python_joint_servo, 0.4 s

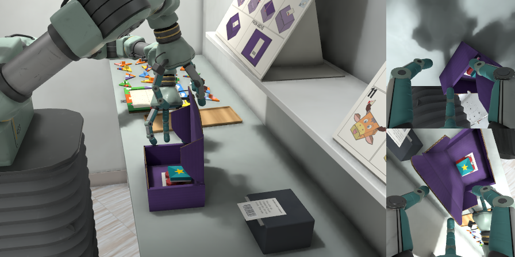R joints 128 10 -108 95 -95 89 114, 492 13 1007, 27 0 -96, -48 87 -14, 94, tips 0 -55 146, 48 27 147, -47 28 147. L joints 82 47 -81 112 -108 88 7, 456 136 829, -1 -40 -92, 87 -46 19, 80, tips 0 49 146, 41 -24 147, -41 -25 146. Torso joints 233. Base. Camera 350 -920 1386, 15 88 -44, 99 -16 1
right.servo_j([2.230, 0.168, -1.886, 1.667, -1.664, 1.556, 1.986])
right.gripper.move(0.094)
right.move_thumb(0.000, -0.055, 0.146)
right.move_index(0.048, 0.027, 0.147)
right.move_middle(-0.047, 0.028, 0.147)
left.servo_j([1.437, 0.824, -1.422, 1.950, -1.894, 1.537, 0.119])
left.gripper.move(0.080)
left.move_thumb(0.000, 0.049, 0.146)
left.move_index(0.041, -0.024, 0.147)
left.move_middle(-0.041, -0.025, 0.146)
torso.move(0.233)
base.move(0.000, 0.000, 0.000)

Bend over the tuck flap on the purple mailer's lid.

right.servo_j([2.190, 0.126, -1.908, 1.450, -1.564, 1.664, 1.745])
right.move_thumb(0.000, -0.054, 0.146)
right.move_index(0.047, 0.027, 0.147)
right.move_middle(-0.048, 0.027, 0.147)
left.servo_j([1.431, 0.818, -1.441, 1.961, -1.932, 1.531, 0.140])
left.gripper.move(0.077)
left.move_thumb(0.000, 0.049, 0.147)
left.move_index(0.042, -0.024, 0.147)
left.move_middle(-0.033, -0.028, 0.147)
